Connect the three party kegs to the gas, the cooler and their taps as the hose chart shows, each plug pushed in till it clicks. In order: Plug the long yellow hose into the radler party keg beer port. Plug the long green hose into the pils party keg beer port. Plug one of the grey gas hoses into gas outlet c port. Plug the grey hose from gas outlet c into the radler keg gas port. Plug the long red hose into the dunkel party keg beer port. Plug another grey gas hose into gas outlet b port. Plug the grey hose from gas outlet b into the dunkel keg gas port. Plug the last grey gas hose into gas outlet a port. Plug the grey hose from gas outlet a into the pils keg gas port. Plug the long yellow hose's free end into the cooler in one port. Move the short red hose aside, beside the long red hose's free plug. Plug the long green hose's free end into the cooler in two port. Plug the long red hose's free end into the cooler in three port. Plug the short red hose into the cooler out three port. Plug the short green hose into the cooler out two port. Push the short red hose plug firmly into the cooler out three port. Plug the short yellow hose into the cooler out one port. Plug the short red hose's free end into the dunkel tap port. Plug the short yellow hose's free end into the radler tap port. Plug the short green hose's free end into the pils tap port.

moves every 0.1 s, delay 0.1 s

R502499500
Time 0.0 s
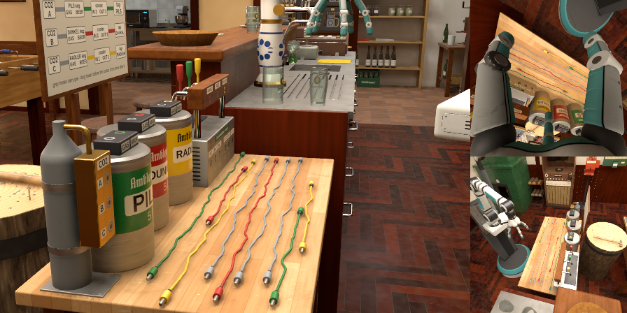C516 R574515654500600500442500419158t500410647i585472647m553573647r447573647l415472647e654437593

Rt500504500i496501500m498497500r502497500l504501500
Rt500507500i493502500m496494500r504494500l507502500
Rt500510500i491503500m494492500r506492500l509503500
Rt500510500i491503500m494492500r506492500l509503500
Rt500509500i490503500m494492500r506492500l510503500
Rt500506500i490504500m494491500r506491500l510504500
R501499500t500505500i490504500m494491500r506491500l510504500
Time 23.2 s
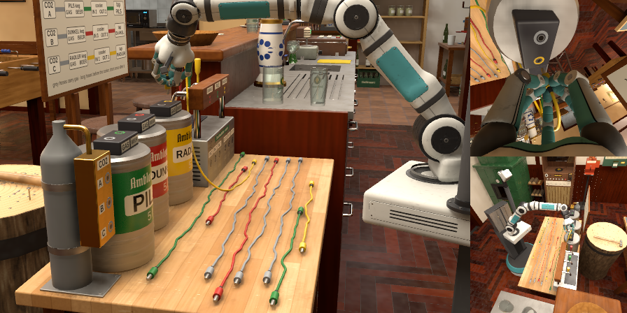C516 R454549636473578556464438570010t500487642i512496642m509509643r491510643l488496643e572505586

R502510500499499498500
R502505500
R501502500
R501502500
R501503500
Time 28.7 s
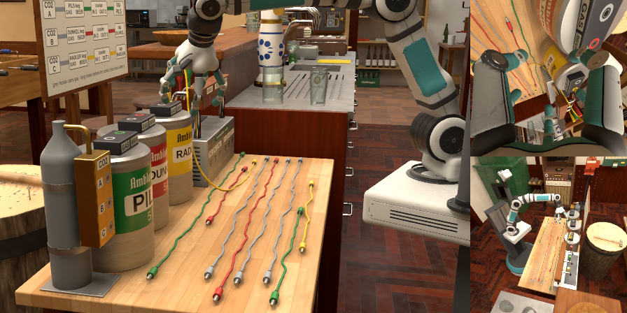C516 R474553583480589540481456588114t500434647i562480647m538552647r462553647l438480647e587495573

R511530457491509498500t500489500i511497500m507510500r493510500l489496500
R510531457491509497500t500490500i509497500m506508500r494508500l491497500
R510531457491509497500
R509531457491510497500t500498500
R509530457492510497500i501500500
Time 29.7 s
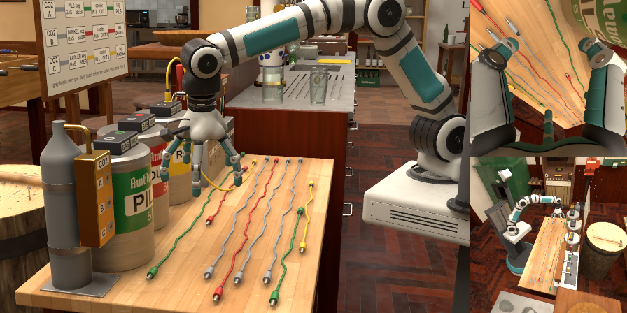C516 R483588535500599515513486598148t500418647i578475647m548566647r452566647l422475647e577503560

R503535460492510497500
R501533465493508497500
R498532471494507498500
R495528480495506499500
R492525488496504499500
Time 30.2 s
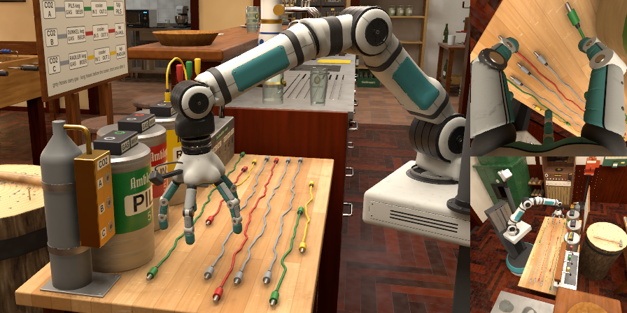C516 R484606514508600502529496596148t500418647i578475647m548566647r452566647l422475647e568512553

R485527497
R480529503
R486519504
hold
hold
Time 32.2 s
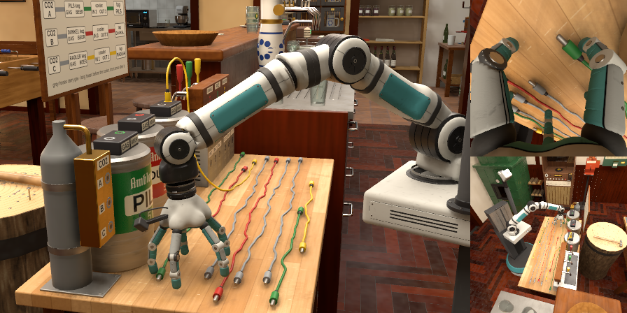C516 R479627512513599497532498595148t500418647i578475647m548566647r452566647l422475647e558525550

R518496495499500495500
R519496495499500496500
R514493497499500497500
R505489499499500498500
R500484501t500504500i497501500m498498500r502498500l502501500
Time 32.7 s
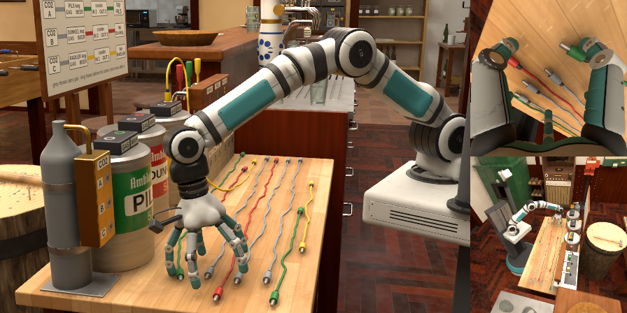C516 R488625509521598495532498595148t500418647i578475647m548566647r452566647l422475647e561522549

R500477501t500507500i494502500m496495500r504495500l505502500
R501479500t500510500i491503500m495493500r505493500l508503500
R501489500t500509500i490503500m494492500r506492500l510503500
Rt500507500i489503500m494492500r506491500l510503500
Rt500505500i489503500m494491500r506491500l510503500
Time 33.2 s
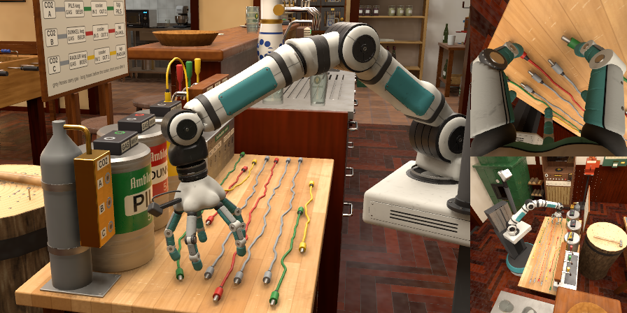C516 R488616509522597495532498595130t500428647i569478647m543559647r457559647l430478647e562519550

Rt500504500i489504500m494491500r506491500l510503500
Rt500506500i489504500m494491500r507491500l510503500
Rt500507500i489504500m493491500r507491500l510503500
Rt500508500i489504500m493491500r507491500l511503500
Rt500508500i489504500m493491500r507491500l511504500
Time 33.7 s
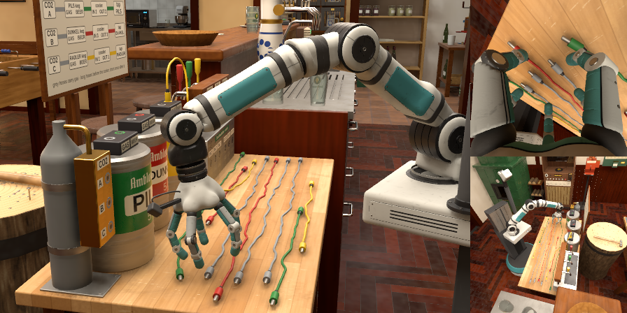C516 R488617509522597495532498595102t500437647i553483647m534546647r466546647l445482647e562519550

Rt500508500i489504500m493491500r507491500l511504500
Rt500509500i489503500m493491500r507490500l511504500
Rt500510500i489503500m493490500r507490500l511504500
Rt500511500i494501500m493491500r504494500l511503500
Rt500511499i494502499m496495499r503495499l506502499
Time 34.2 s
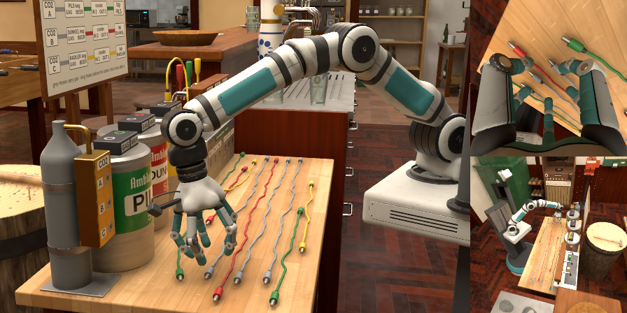C516 R488617509522597495532498595071t500450647i537488647m524533647r477532647l461488647e562519550

Rt500511499m497496499r503496499l505501499
Rt500502499i498501499r501498499
Rt500505499i491503497m494491497r506492497l510503497
Rt500500501i500500501m500499500r501500500l501500500
Rt500503501i501500501r500500501
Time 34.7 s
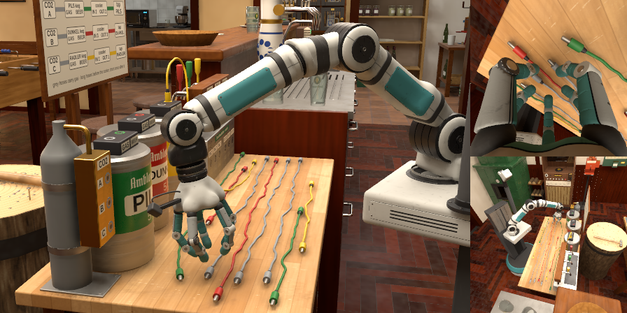C516 R488617509522597495532498595051t500462646i530490646m518525646r481526646l470490646e562519550

R501498500t500503501
R497497501499496502500t500506498i493502498m496495498r504494498l506502498
R492495502498491505500t500501499i501500500m500501500r500501500l499500500
R488493503497487507500t500501500
R486492503497486508500
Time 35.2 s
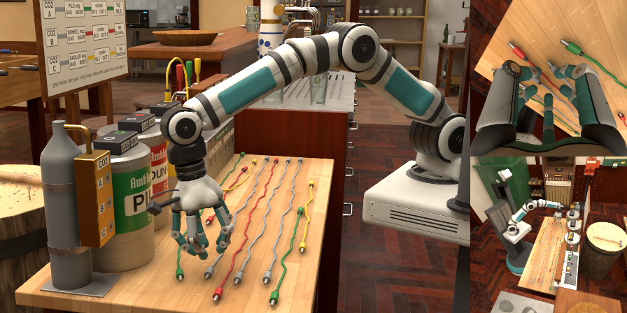C516 R486616509519598495526500597043t500468646i527491646m517523645r483523645l473491645e562519551

R485492503497485508500
R485491503496484508500
R485493504496485508500
R485496505497487507500
R486502505497490506500
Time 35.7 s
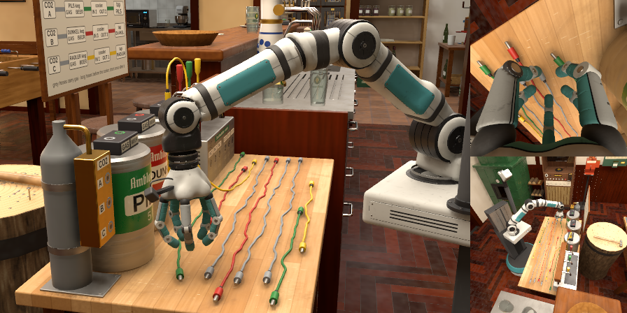C516 R477612511507599492497508600048t500467646i531490646m518526646r481526646l469490646e563518552

R487508504497492504500
R493513503
R498515500500499501500
R501512499500500501500
R502507499
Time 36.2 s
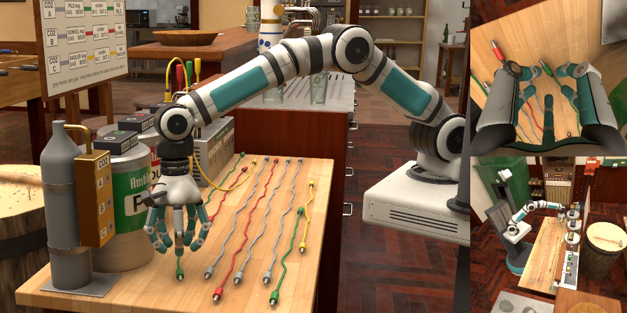C516 R471617512502599489485511598048t500467646i531490646m518526646r481526646l469490646e560521553

R502504500
hold
hold
hold
hold
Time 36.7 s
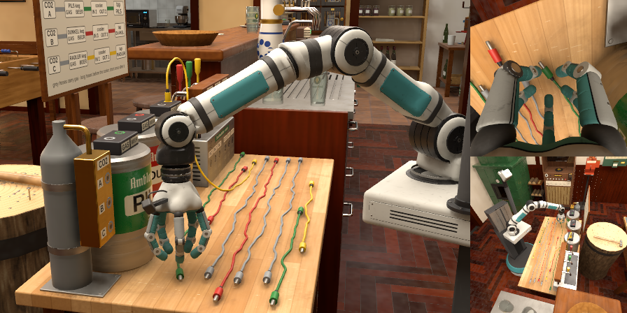C516 R471620512502599489485511598048t500467646i531490646m518526646r481526646l469490646e560521553

R501508500
R501517500
R502519500
R502514500
R501510500
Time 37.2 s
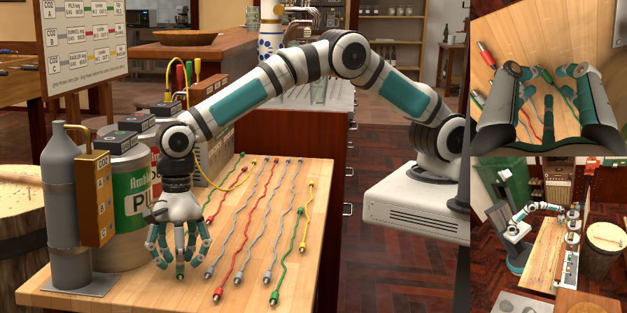C516 R471626512502599489485511598048t500467646i531490646m518526646r481526646l469490646e558523552

R501507500
R501504500
Rt500501500i499500500m500499500r500499500l501500500
Rt500505500i496501500m498497500r502496500l504501500
Rt500508500i492502500m496494500r504493500l507502500
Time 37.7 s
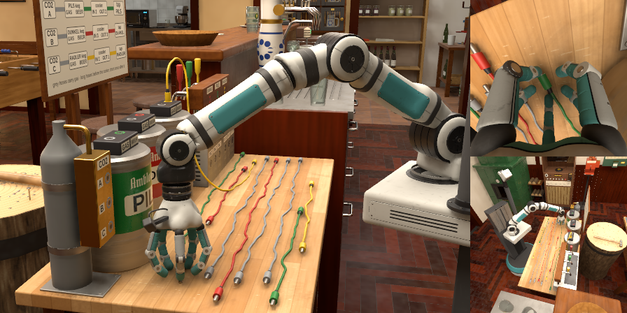C516 R471629512501599489485511598048t500468646i531490646m519526646r481526646l469490646e557525552

R501501501500500500500t500511500i490503500m494492500r506492500l510503500
R501502502499500500500t500504499i496501499m498497499r502497499l504501499
Rt500505498i494502498m496495498r504495498l506502498
R502502502499500499500t500505498i494502498m497495498r504495498l506502498
R502502501499500499500
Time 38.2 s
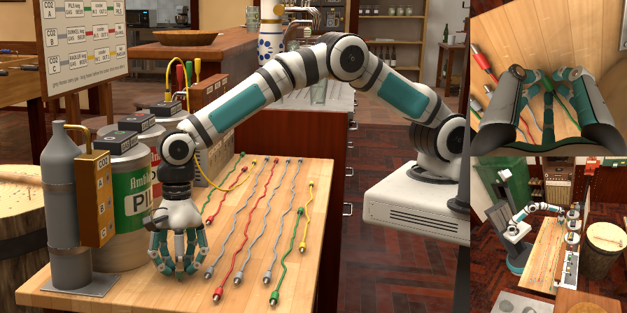C516 R471629512501599487485513598032t500474646i522493646m514519645r486519646l478492645e557525552

R501502502498500500500i497501499r502497499l503501499
hold
Rm498498499
hold
R502502501
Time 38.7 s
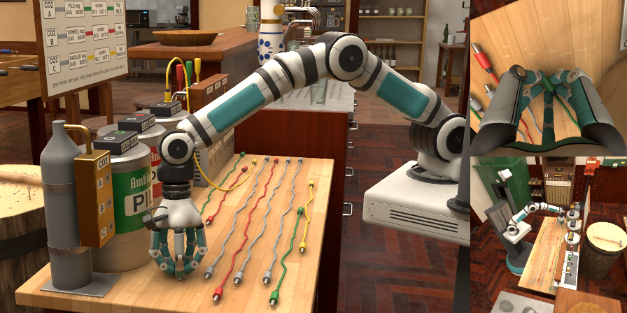C516 R471629512502599484485516598026t500476646i517494644m512516645r488516645l483494644e557524553

R502502501500501500500
R501502502496506499500t500503499i501500501m499500500r501500500l498500501
R501502502492510499500i502499501m500501500
R500501503490512499500t500502499r500501500l497499501
R500500503490513500500t500501500i502499501
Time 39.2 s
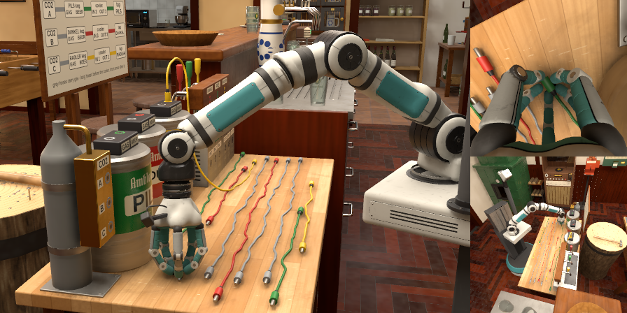C516 R471630512501597477493523597026t500477646i518494645m512516645r488516645l482494644e557523555

R501500502489513501500m500501501r499501501
R501500502489513501500i502500501l499500501
R501500502489513501500
R501500502488513502500m500502501
R502500502488513503500r499502501
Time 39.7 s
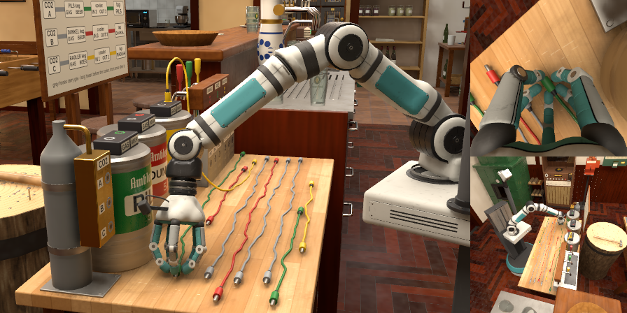C516 R470629512493591459515541590026t500476646i520494646m512516645r488516645l480493646e559519560

R502500502489514503500m501502501
R502501502490513503500
R503501502490513504500
R503501502489513505500m500502501
R503501502489513505500m499503501r498502502
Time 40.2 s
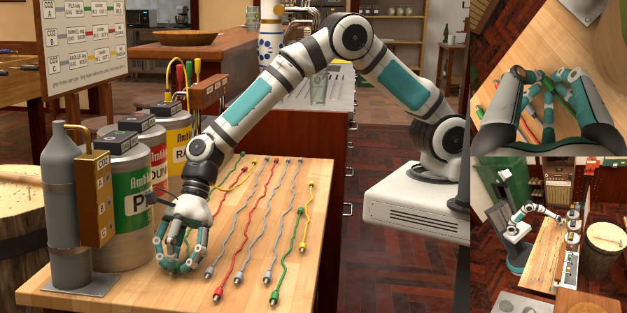C516 R470629513476581446533559574026t500476646i520494646m513515645r489516644l480493646e563514564

R503501502490513506500m499502501r499501501
R503502502491513506500
R503502501495508504500
R502502501t500501500
hold
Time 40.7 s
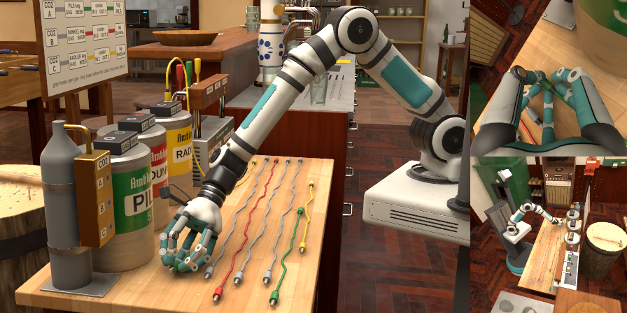C516 R470628514457569441540573556024t500477646i520494646m513514645r489514644l480494646e565511565

hold
Rt500504499i495501498m497499499r502499500l505502498
Rt500509496i488504494m492493495r506493496l512504494
Rt500514493i481506489m488488490r511488491l519506489
Rm489488491r511488491
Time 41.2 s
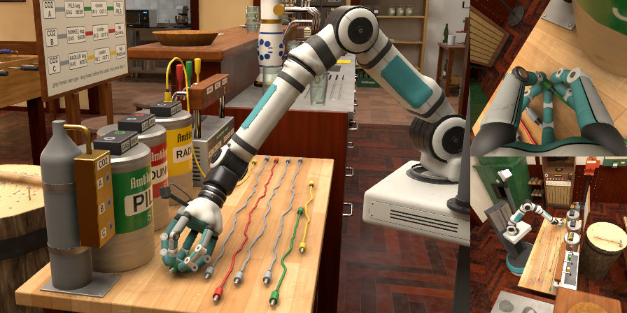C516 R470629514457569441540573556018t500481645i516495644m512512644r489512644l484495644e565511565

Rl512504493
Rt500507496i488504493m491491493
hold
hold
R501497500
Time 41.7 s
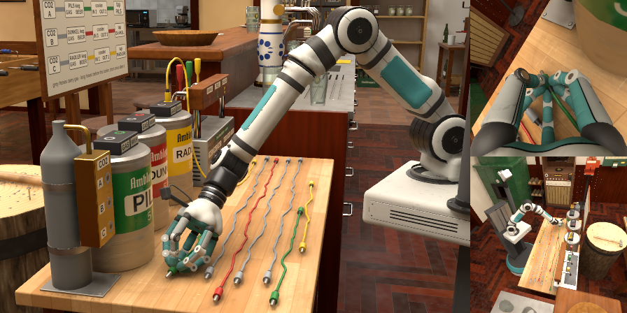C516 R470629514457568441540573555011t500486643i513495643m510510642r490510643l488496642e565511565

R501493500
R501487500
R501480500
R501476500
R501474500
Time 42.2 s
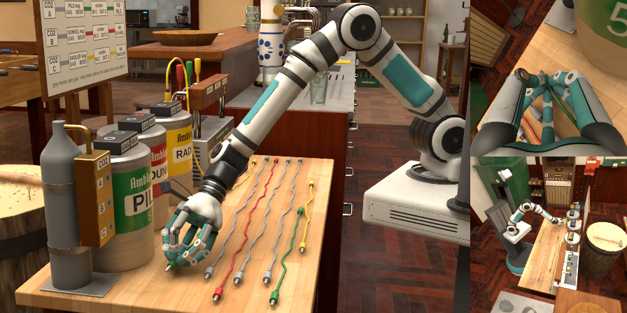C516 R470624514457568441540573555011t500486643i513495643m510510642r491510643l488496642e568509566

R501479500
hold
hold
R501499500
hold
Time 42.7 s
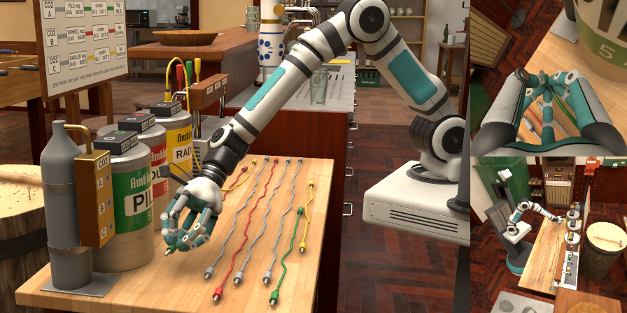C516 R470617514457568441540573555011t500486643i513495643m510510642r491510643l488496642e571505567

hold
hold
hold
Ri488505492
R502498500
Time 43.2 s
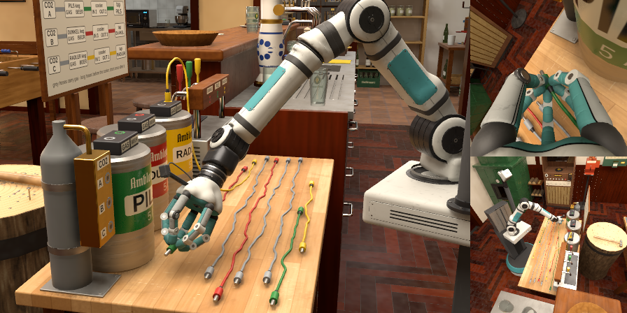C516 R470617514457568441540573555011t500486643i513495643m510510642r491510643l488496642e571505567

R505491499503497502500
R508482498506492504500
R509475497509489506500
R508472498511487506500
R507470499511487506500
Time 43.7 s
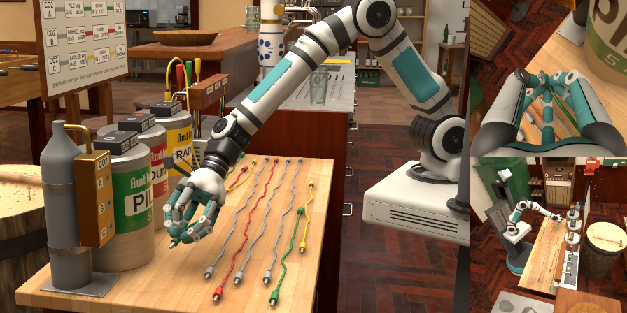C516 R472611513459571443530570565011t500486643i513496643m510510643r490510643l488496642e576502567

R505470500511487507500
R504469501511486507500
R502468502512486506500
R502468503512487505500
R501467502512488505500
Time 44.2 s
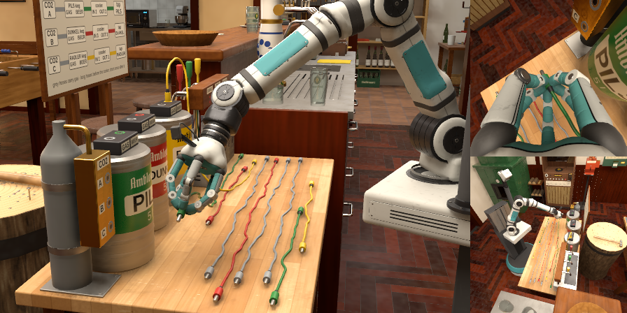C516 R475595514464578449503556583011t500486643i513496643m509510643r490510643l488496642e584497568

R501467503513488506500
R500466503514488506500
R499466504514488505500
R498465505514489505500
R496465505514489504500
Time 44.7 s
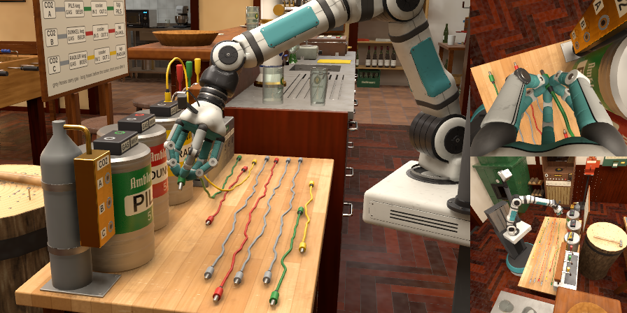C516 R474577516466585461478534592012t500486643i513496643m509510643r490510643l488496642e590494567

R494466506514489504500
R491467507515490505500
R489467508515490505500i488504493
R488468508515490504500
R487469509515490504500m492490493
